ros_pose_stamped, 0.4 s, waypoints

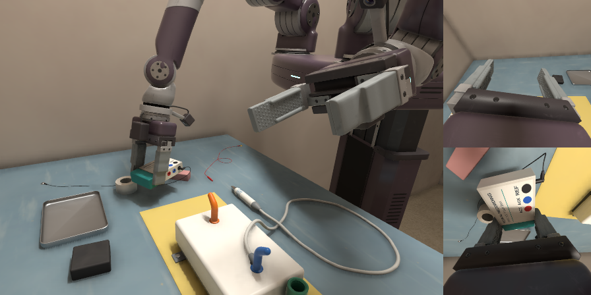R 478 101 61, 16 23 -96, -71 71 5, 65. L 296 420 280, 87 43 -25, 36 -89 -27, 94. Base. Camera 403 659 343, -14 -92 -36, -99 14 4
right_pose: {position: {x: 0.4785, y: 0.1012, z: 0.0612}, orientation: {x: -0.376, y: 0.916, z: 0.075, w: 0.116}}
right_gripper: {position: 0.0648}
left_pose: {position: {x: 0.2959, y: 0.4198, z: 0.2799}, orientation: {x: -0.787, y: -0.069, z: -0.572, w: 0.221}}
left_gripper: {position: 0.0940}
base: {forward: 0.0000, left: 0.0000, turn_left: 0.000}

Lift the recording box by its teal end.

right_pose: {position: {x: 0.4682, y: 0.1397, z: 0.0337}, orientation: {x: -0.511, y: 0.841, z: 0.096, w: 0.152}}
right_gripper: {position: 0.0548}
left_pose: {position: {x: 0.2959, y: 0.4199, z: 0.2799}, orientation: {x: -0.787, y: -0.068, z: -0.572, w: 0.221}}
base: {forward: -0.0001, left: 0.0001, turn_left: 0.001}
